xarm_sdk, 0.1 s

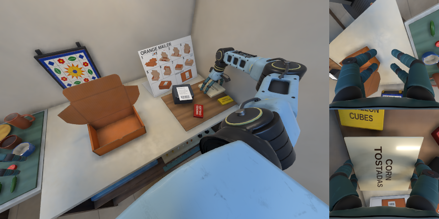R 361 -666 68, 0 0 -100, 17 98 0, 112, tips 19 -70 128, 19 69 128, -19 69 128, -19 -70 128. L 470 260 201, 0 -26 -97, 64 74 -20, 30, tips 19 23 131, 19 -23 131, -19 -23 131, -19 23 131. Base. Head -40 52. Camera 111 -50 579, 47 -39 -79, -64 -77 0
right.set_servo_cartesian([360.7, -666.3, 67.6, 179.9, 0.1, 170.0])
right.set_gripper_position(850)
right.move_thumb(18.6, -69.5, 127.8)
right.move_index(18.6, 69.5, 128.3)
right.move_middle(-18.6, 69.2, 128.5)
right.move_ring(-18.6, -70.0, 128.0)
left.set_servo_cartesian([469.8, 259.7, 201.2, -168.4, 9.6, 141.1])
left.set_gripper_position(226)
left.move_thumb(18.6, 22.9, 131.0)
left.move_index(18.6, -23.0, 131.1)
left.move_middle(-18.6, -22.8, 131.2)
left.move_ring(-18.6, 23.1, 130.7)
base.move(0.0, 0.0, 0.0)
head.move(-39.9, 52.0)

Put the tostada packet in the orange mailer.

right.set_servo_cartesian([361.7, -664.7, 95.4, 179.9, 0.1, 170.0])
right.set_gripper_position(818)
right.move_thumb(18.6, -56.5, 132.8)
right.move_index(18.6, 48.5, 134.3)
right.move_middle(-18.6, 47.2, 134.5)
right.move_ring(-18.6, -49.0, 134.0)
left.set_servo_cartesian([469.9, 259.9, 201.1, -168.4, 9.6, 141.1])
left.set_gripper_position(225)
left.move_thumb(18.6, 23.4, 131.2)
left.move_index(18.6, -23.0, 131.6)
left.move_middle(-18.6, -23.2, 131.7)
left.move_ring(-18.6, 23.5, 130.8)
base.move(0.1, 0.0, 0.0)
